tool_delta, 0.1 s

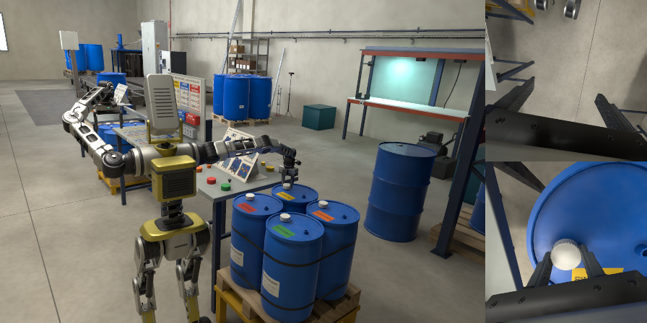R 308 776 1875, 0 100 0, 76 0 -65, 48. L -687 419 1713, 0 100 0, -87 0 -50, 110. Base. Camera 804, 1 32 95, 100 -4 0

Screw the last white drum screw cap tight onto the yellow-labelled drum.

R500501500500500559490 L500500500
